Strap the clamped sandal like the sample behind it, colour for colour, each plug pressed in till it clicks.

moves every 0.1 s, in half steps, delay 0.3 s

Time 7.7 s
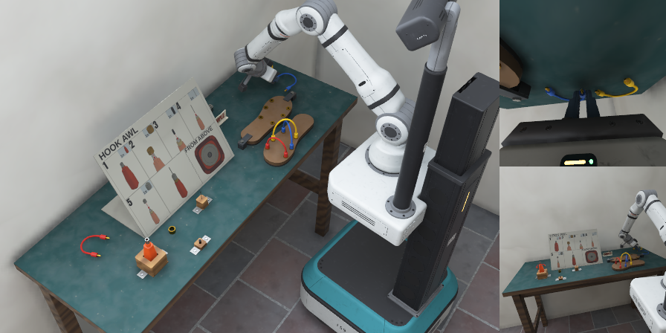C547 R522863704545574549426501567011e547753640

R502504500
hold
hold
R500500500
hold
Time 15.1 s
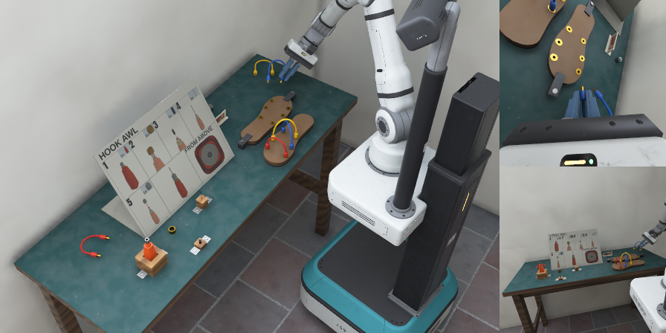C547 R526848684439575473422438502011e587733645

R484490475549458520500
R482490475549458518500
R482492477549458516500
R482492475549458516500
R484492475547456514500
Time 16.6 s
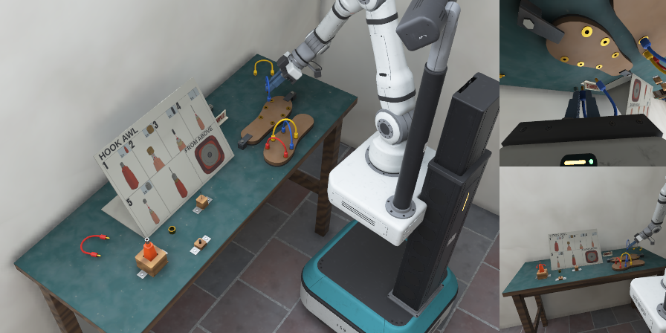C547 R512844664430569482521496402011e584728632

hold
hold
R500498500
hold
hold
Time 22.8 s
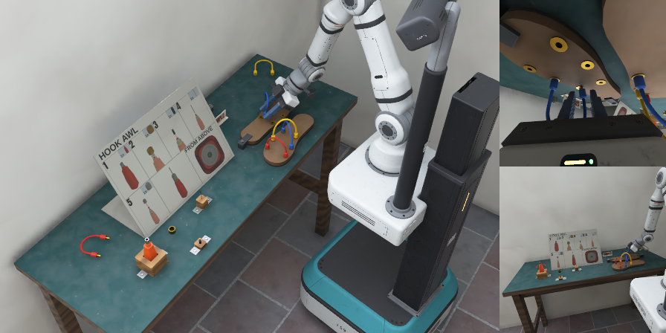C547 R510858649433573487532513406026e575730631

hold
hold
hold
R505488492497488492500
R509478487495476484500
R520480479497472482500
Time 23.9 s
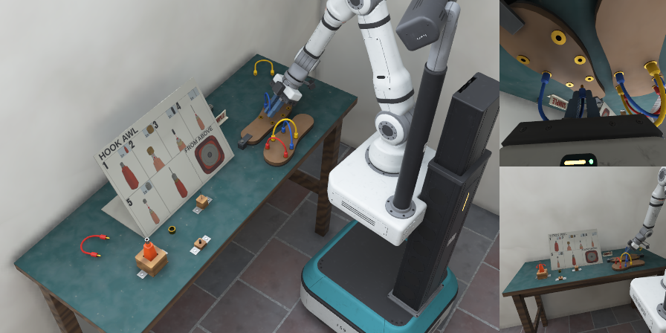C547 R515855644448581471553504415011e578728627

hold
hold
R500502500500502500500
R500504500498504500500
R500508500
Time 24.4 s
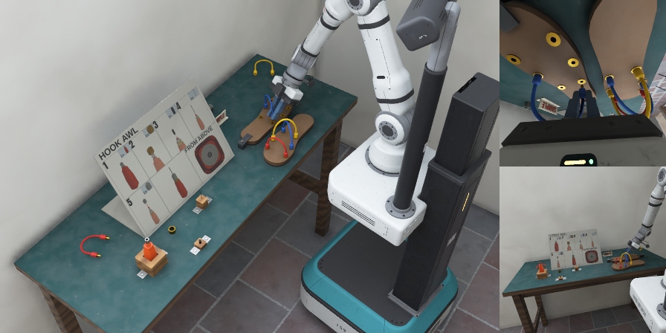C547 R516855642454583467558500418011e578728628

R500510500
R500512500
R500512500
hold
hold
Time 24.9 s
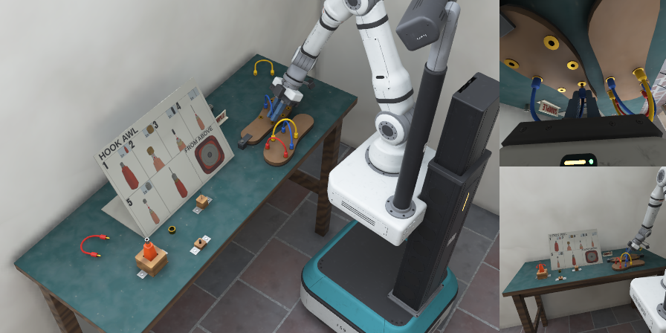C547 R516858642453582468557500417011e576729629

R500502500
hold
R500504500
R500510500
R500518500
R500522500
R500526500
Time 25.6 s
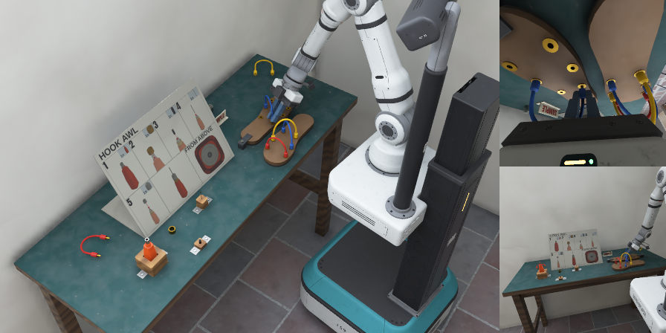C547 R516859642453582467556500417011e575730630

hold
R500518500
hold
hold
R500508500
R500500500
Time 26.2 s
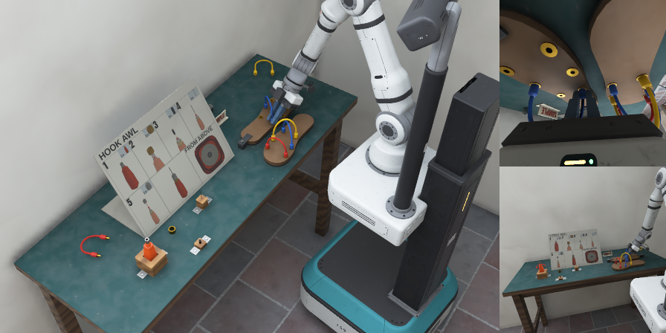C547 R516860642452581467557500418011e574731632

R500498500
hold
hold
R500498500500500500516
hold
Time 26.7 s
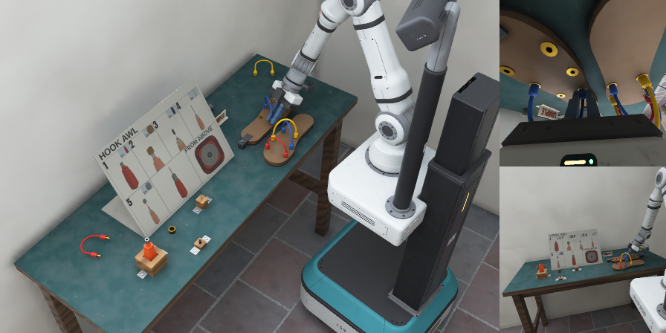C547 R516860642453582468556499417011e574731631

hold
R502500500
hold
hold
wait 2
R510486507500500500503
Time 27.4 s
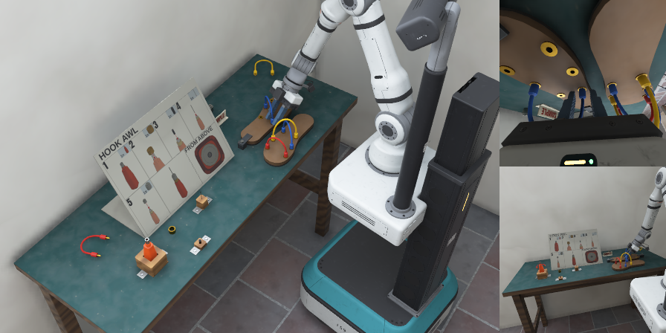C547 R516860642453582468556499417027e574731631

R523470516
R534454521500506498500
R539448519500512494500
R539446517501522486500
R537446515502532480500
R537446513502542478500
R537444513504548480500
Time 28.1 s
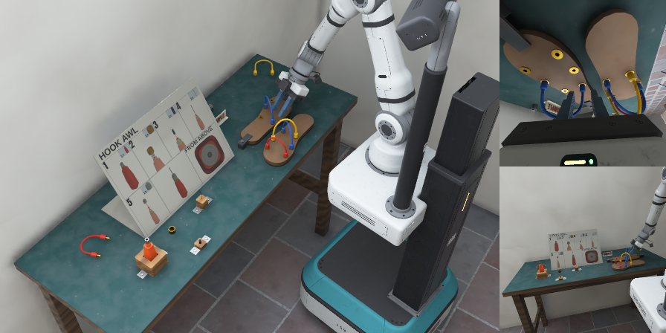C547 R524850647455584472549497413030e586724623

R530450522504550480500
R519460534506552480500
R500476548505556482500
R485488559507556487500
R477496566507556490500
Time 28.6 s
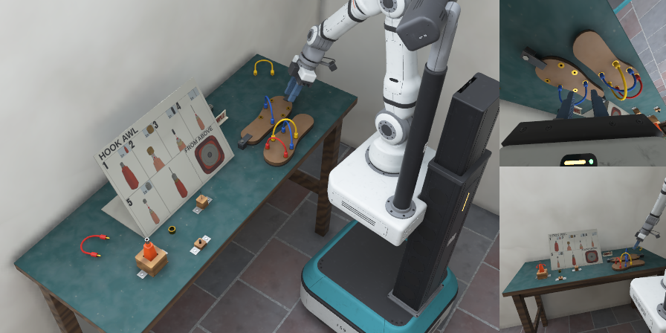C547 R532838651462592489514494401030e599719608

R475500568509554493500
R477500564510552495500
R477500562512550497500
R477500562512550499500
R477500562512550501500
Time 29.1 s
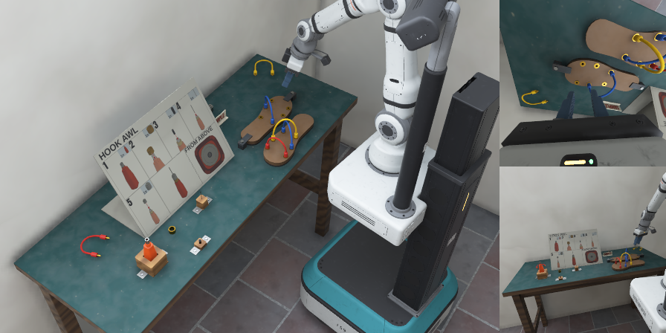C547 R528835667472595512466502406030e594720611

R475502560512548503500
R473504558514546505500
R471506558516546505500
R467508560517546507500
R463510559517546511500
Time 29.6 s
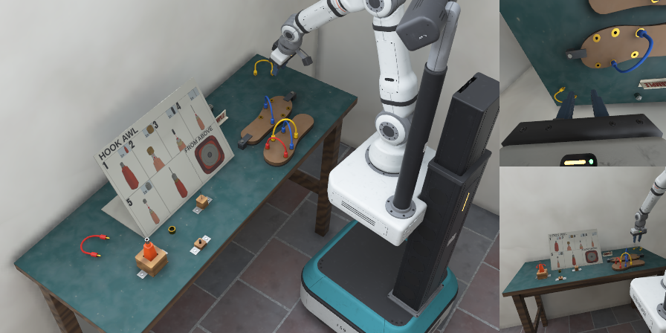C547 R522836683482593532430511430030e585723618

R463512561519546514500
R461512565521548516500
R457514569523550518500
R454520573525548520500
R457528569524544522500
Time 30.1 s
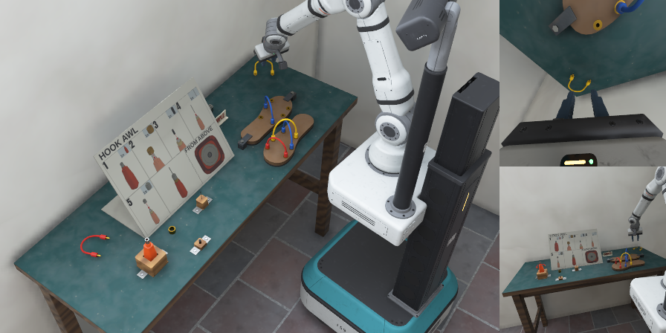C547 R513838698492586551407512465030e572730626

R470536546517528515500
R488540521508512507500
R500524506
R502510500
hold
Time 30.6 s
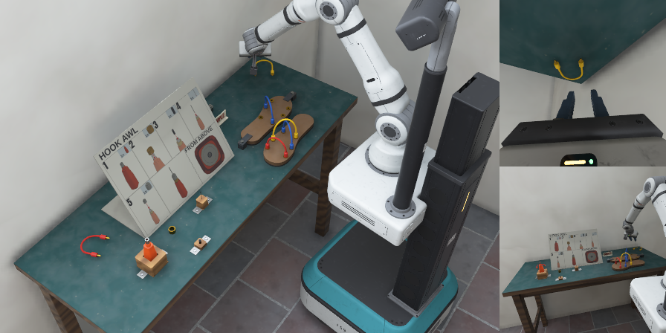C547 R503845714501575566400501500030e558741634

hold
R501532510500502500500
R505564518
R504580520
R503566512
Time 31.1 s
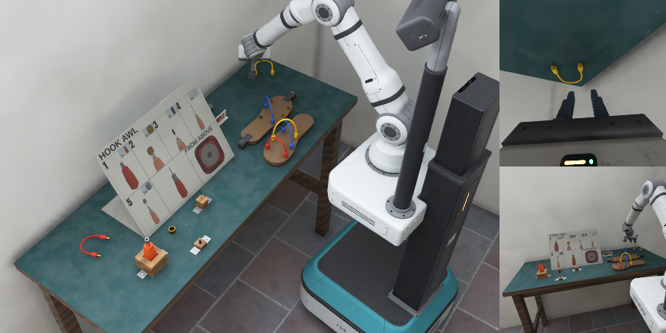C547 R503848714501574567400501501030e556742636

R502550506
R502536502
R502520500
R502508500
R500502500
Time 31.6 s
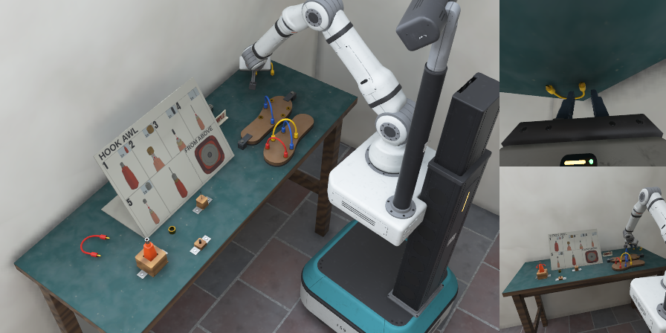C547 R504865718502574567400501502030e550751642

hold
R500502500500500500470
hold
hold
hold
hold
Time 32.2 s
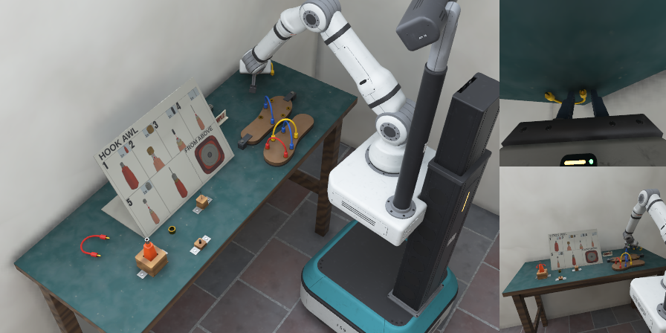C547 R504866718502574567400501502022e550752642

hold
hold
hold
R500468500
R504434500500504500500
R522412496500518500500
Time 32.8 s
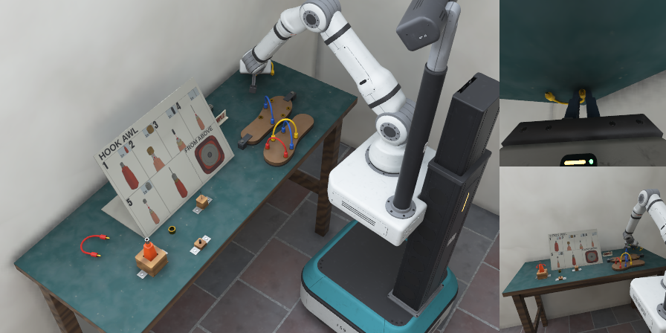C547 R504866718502574567400501502011e550752642

R541418489500536502500
R546442479500550502500
R543466467500560502500
R542492455500564500500
R544510447500564500500
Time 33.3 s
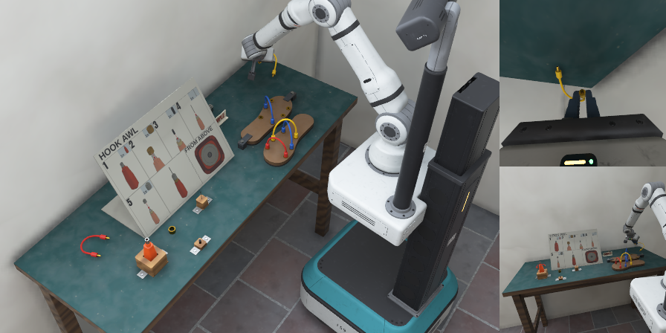C547 R512848715519575564404499529011e556743636

R544546455500552498500
R535576467498536496500
R519578483498518498500
R506556494
R502528498
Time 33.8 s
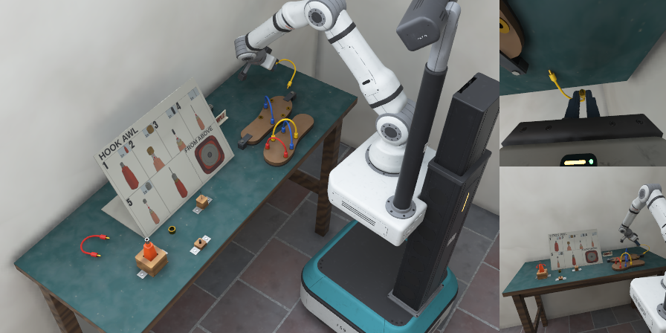C547 R521855705544574550425500566011e550748637

hold
R500500500
hold
R500502500
R500508500
R500514500
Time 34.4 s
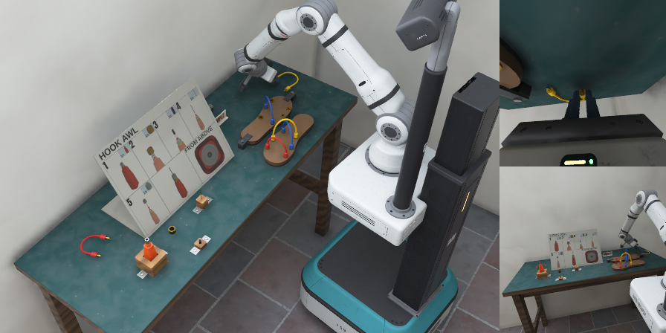C547 R522863704545574549426500568011e547752639

R500516500
R500512500
hold
hold
R500502500500500500516
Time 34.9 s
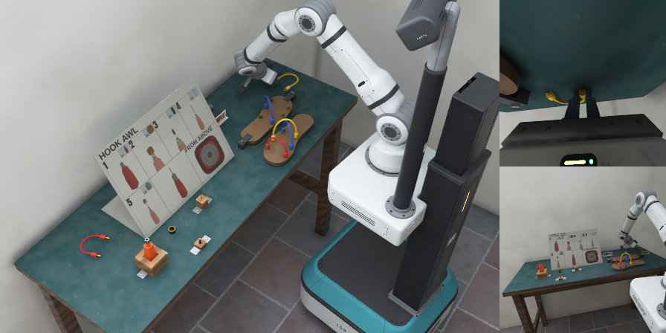C547 R522866704546574549426500568011e546754640

hold
hold
hold
R504502498
hold
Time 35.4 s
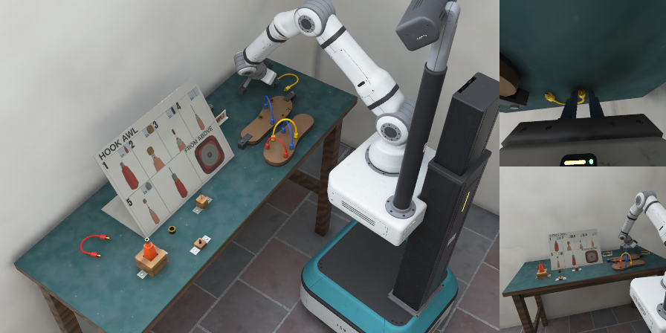C547 R521866704545574549426500567026e546754640

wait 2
R491484489500500500503
R482468479498500502500
R476456476491500509500
R481458481481500519500
R493468491468500530500
R504478502459500537500
